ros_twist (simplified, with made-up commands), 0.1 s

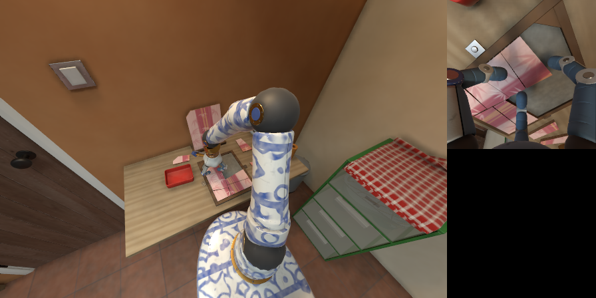R 465 31 843, 11 -1 -99, 50 -86 7, 57, tips 0 -31 132, 45 26 146, -24 14 133. Base. Camera 15 125 1499, 64 -22 -74, -32 -95 0

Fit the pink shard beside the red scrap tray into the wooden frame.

twist: {linear: {x: 0.053, y: 0.067, z: 0.074}, angular: {x: 0.16, y: -0.63, z: -0.01}}
gripper: {position: 0.051}
thumb: {thumb_x: 0.000, thumb_y: 0.000, thumb_z: 0.000}
index: {index_x: -0.038, index_y: -0.022, index_z: -0.050}
middle: {middle_x: 0.000, middle_y: 0.000, middle_z: 0.000}
cmd_vel: {linear: {x: 0.000, y: 0.000}, angular: {z: 0.00}}
